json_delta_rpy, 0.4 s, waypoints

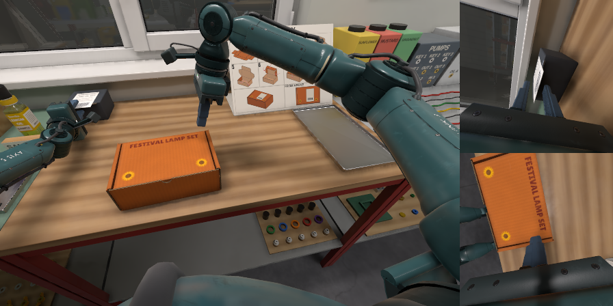R 522 -77 938, 1 25 -97, 100 -3 0, 0. L 809 291 878, 100 3 -5, -5 0 -100, 27. Base. Camera 109 -24 1207, 70 -21 -68, -29 -96 0

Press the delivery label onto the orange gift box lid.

{"right": {"position": {"x": -0.1, "y": 0.1, "z": 0.1}}, "left": {"position": {"x": 2.9, "y": 0.6, "z": 0.2}, "rotation": {"roll": 0.0, "pitch": 0.0, "yaw": 0.1}, "grip": 0.00}, "base": {"forward": -0.1, "left": -0.3, "turn_left": 0.0}}
